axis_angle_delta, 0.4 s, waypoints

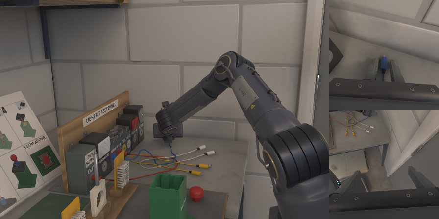R 431 -78 1165, 36 52 -78, 89 -43 13, 110. L 685 499 837, 82 2 -57, 3 -100 0, 26. Base. Camera -634 442 1318, 96 5 -27, 5 -100 -2

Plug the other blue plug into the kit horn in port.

right position: 0.0 0.0 0.0
left position: 0.0 0.0 0.0; gripper: 0.0
base: 0.0 0.0 0.0
